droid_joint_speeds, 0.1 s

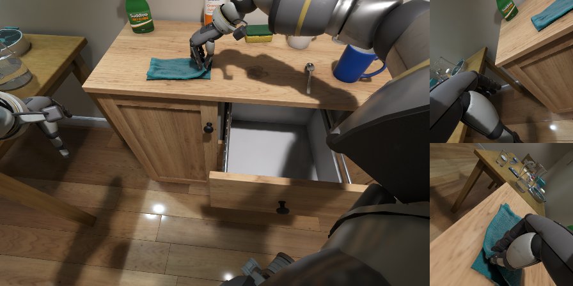R joints 95 68 -63 90 100 -55 -34, 715 -334 840, 3 3 -100, 68 73 4, 0, tips 12 31 105, 18 43 106, 3 42 106, -11 39 102, -23 40 92. L joints 86 29 -51 118 35 -92 44, 678 40 870, 4 -1 -100, -95 30 -4, 81, tips 13 10 103, 18 -89 104, 3 -89 105, -11 -90 102, -24 -88 86. Torso joints 113. Camera 305 -45 1185, 43 -35 -83, -63 -77 0

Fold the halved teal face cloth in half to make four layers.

[0.30, 0.15, -0.35, 0.03, 0.20, 0.07, -0.09, 1.00, 0.000, 0.000, 0.000, 0.000, 0.000, 0.000, 0.000, 0.000, 0.000, 0.000, 0.000, 0.000, 0.000, 0.000, 0.000, 0.02, 0.00, 0.01, 0.01, 0.01, -0.02, 0.00, 0.00, 0.000, 0.000, 0.000, 0.000, 0.000, 0.000, 0.000, 0.000, 0.000, 0.000, 0.000, 0.000, 0.000, 0.000, 0.000, -0.006]
